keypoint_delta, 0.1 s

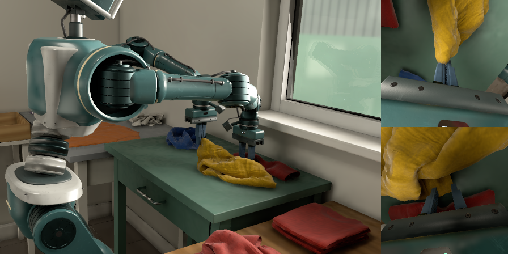R 213 444 1337, 0 100 0, -58 0 81, 30. L 51 394 1399, 0 100 1, -82 0 -57, 2. Base. Camera 1291, 1 24 97, 100 -4 0

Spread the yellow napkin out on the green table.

R501510499502500502497500498 L500500500504500503496500498
